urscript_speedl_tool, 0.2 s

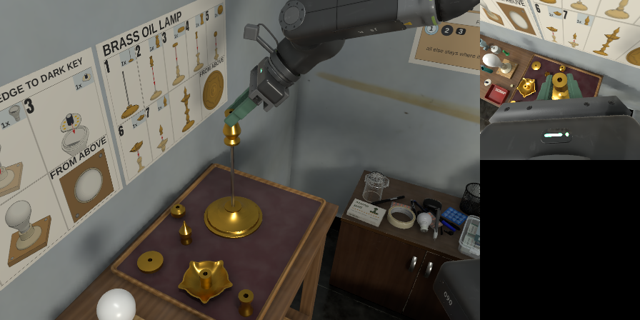R -16 406 701, -68 73 2, 5 1 100, 27. Camera 693, 0 59 81, 100 0 0

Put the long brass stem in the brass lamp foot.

speedl(in_tool([-0.102, 0.002, 0.114, 0.00, 0.00, 0.00]), a=5)
rq_move(255)
